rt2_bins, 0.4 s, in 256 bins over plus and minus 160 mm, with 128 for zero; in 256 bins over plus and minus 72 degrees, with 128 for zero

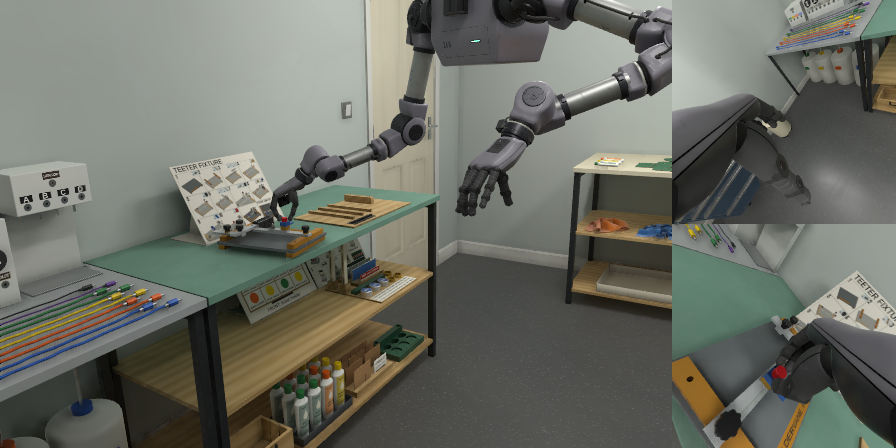R 467 -425 102, 5 -6 -100, 86 -51 7, 18, tips 15 30 124, 22 64 126, 5 62 125, -12 43 56, -28 40 51. L 320 390 278, 0 0 -100, -100 0 0, 96, tips 15 12 123, 26 -105 124, 5 -106 125, -16 -106 122, -40 -102 103. Base. Camera 1056 1246 541, -41 -88 -26, -90 43 -4

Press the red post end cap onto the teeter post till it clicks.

0 128 128 135 128 128 128 191 128 129 128 127 127 128 128 128 128 128 127 134 128 127 132 128 128 128 128 128 128 0 128 128 128 128 128 128 128 128 128 128 128 128 128 128 128 128 128 128
